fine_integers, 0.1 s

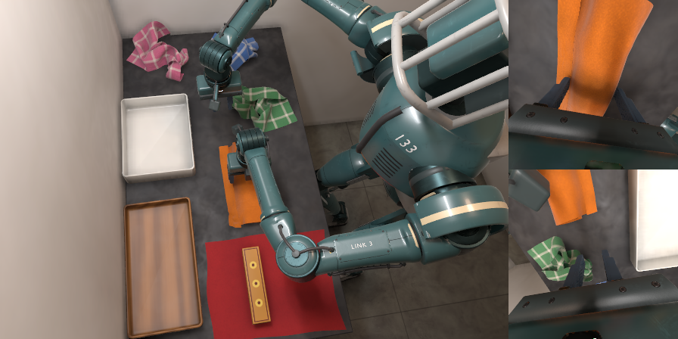R 450 -250 127, -6 -1 -100, 100 1 -6, 33. L 399 -67 28, -1 0 -100, -100 -1 1, 83. Camera 511 372 1063, -12 -40 -91, -99 15 6
44958,-24969,12740,-21920,-22043,765,3257,39912,-6708,2829,22260,-22121,-124,8251

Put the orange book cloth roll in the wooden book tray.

44957,-24972,12737,-21920,-22042,765,3307,39926,-6700,2193,22262,-22121,-114,7951
